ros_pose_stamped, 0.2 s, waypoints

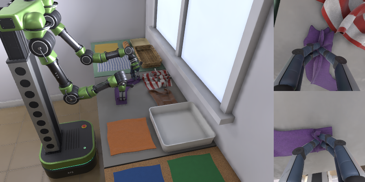R 512 -193 29, 0 0 -100, -18 -98 0, 0, tips 0 -6 147, 12 6 149, -12 7 148. L 660 49 29, 0 0 -100, 48 -88 0, 0, tips 0 6 147, 12 -7 148, -12 -7 148. Base. Camera 357 -1368 975, 17 78 -60, 97 -22 -1
right_pose: {position: {x: 0.5120, y: -0.1930, z: 0.0292}, orientation: {x: 0.996, y: -0.091, z: 0.001, w: 0.001}}
right_gripper: {position: 0.0000}
right_thumb: {thumb_x: 0.0000, thumb_y: -0.0063, thumb_z: 0.1472}
right_index: {index_x: 0.0115, index_y: 0.0065, index_z: 0.1486}
right_middle: {middle_x: -0.0115, middle_y: 0.0071, middle_z: 0.1479}
left_pose: {position: {x: 0.6604, y: 0.0490, z: 0.0291}, orientation: {x: 0.969, y: 0.247, z: 0.000, w: 0.000}}
left_gripper: {position: 0.0000}
left_thumb: {thumb_x: 0.0000, thumb_y: 0.0060, thumb_z: 0.1467}
left_index: {index_x: 0.0115, index_y: -0.0065, index_z: 0.1476}
left_middle: {middle_x: -0.0115, middle_y: -0.0070, middle_z: 0.1476}
base: {forward: 0.0000, left: 0.0000, turn_left: 0.000}

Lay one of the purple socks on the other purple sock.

right_pose: {position: {x: 0.5115, y: -0.1980, z: 0.0310}, orientation: {x: 0.996, y: -0.091, z: 0.006, w: 0.000}}
right_gripper: {position: 0.0402}
right_thumb: {thumb_x: 0.0000, thumb_y: -0.0309, thumb_z: 0.1457}
right_index: {index_x: 0.0115, index_y: 0.0304, index_z: 0.1472}
right_middle: {middle_x: -0.0115, middle_y: 0.0285, middle_z: 0.1467}
left_pose: {position: {x: 0.6580, y: 0.0537, z: 0.0310}, orientation: {x: 0.969, y: 0.247, z: 0.000, w: 0.000}}
left_gripper: {position: 0.0391}
left_thumb: {thumb_x: 0.0000, thumb_y: 0.0319, thumb_z: 0.1456}
left_index: {index_x: 0.0115, index_y: -0.0279, index_z: 0.1465}
left_middle: {middle_x: -0.0115, middle_y: -0.0283, middle_z: 0.1466}
base: {forward: 0.0000, left: -0.0002, turn_left: 0.000}
